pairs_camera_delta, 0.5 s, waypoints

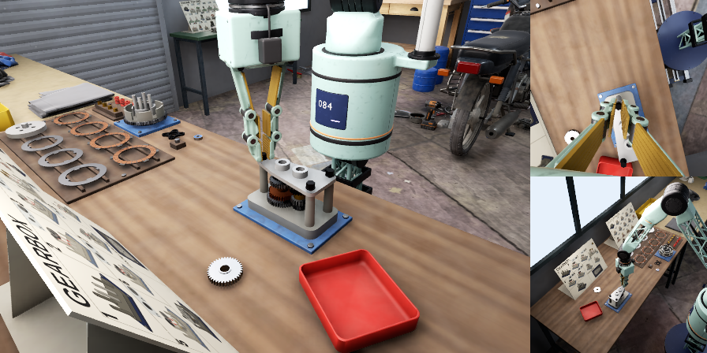R -5 -57 688, 3 86 50, 93 -22 31, 12. Base. Camera 1245, -3 -86 -50

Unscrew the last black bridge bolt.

position x=+0 y=+0 z=+0 rotation rx=-1.7 ry=-41.4 rz=-24.2 grip=-12 | base forward=+0 left=+0 turn_left=+0.0
